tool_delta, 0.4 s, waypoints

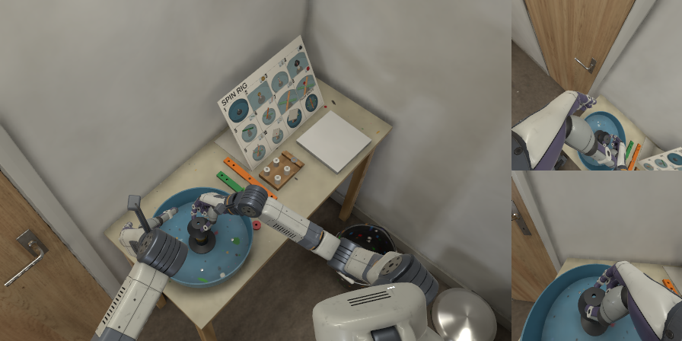R -172 1323 628, -48 80 -35, -61 -1 79, 21, tips 15 21 124, 15 69 125, 7 45 63, -10 43 56, -22 42 51. L -234 978 469, 17 63 76, 89 -42 15, 96, tips 15 12 123, 21 -106 124, 4 -106 125, -13 -107 122, -28 -104 102. Camera 1470, 0 85 52, 100 0 0

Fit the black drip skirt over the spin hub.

R494500509501500501485t502518496i502482495m500499500r501500500l501499501 L500500500
